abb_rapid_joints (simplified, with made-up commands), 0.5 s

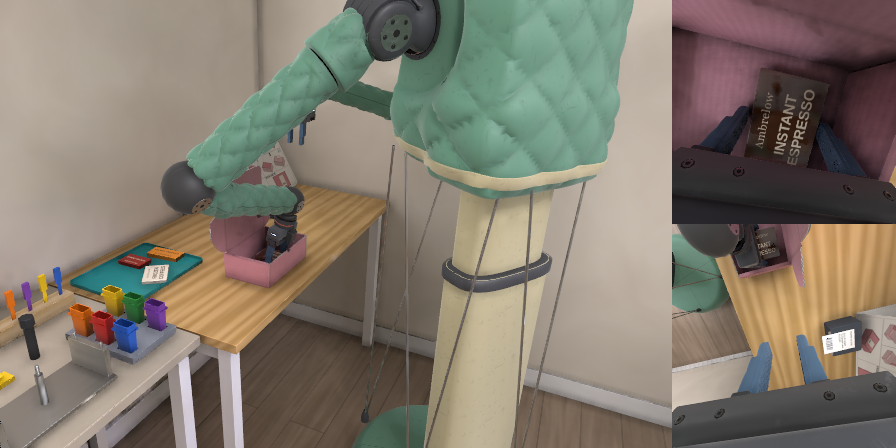R joints 53 10 -69 103 53 -106 -46, 634 176 362, 4 3 -100, 81 58 5, 31. L joints 16 51 -64 110 22 -73 97, 516 304 19, 21 15 -97, 58 -82 0, 83. Torso joints 945. Base. Camera -906 921 798, 79 -47 -39, -50 -87 3
T_ROB_R: MoveAbsJ [52.9,10.3,-69.5,103.3,53.4,-105.7,-45.7], v10, fine, tool0;
T_ROB_R: g_MoveTo 31.4;
T_ROB_L: MoveAbsJ [16.2,51.2,-63.5,109.6,21.6,-73.0,96.6], v10, fine, tool0;
T_ROB_L: g_MoveTo 82.9;
Set_torso [945.2];
Set_base [0.0,0.0,0.0];

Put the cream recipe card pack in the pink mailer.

T_ROB_R: MoveAbsJ [52.9,10.3,-69.5,103.2,53.4,-105.7,-45.8], v10, fine, tool0;
T_ROB_L: MoveAbsJ [16.5,52.7,-62.5,113.7,23.1,-76.0,96.8], v60, fine, tool0;
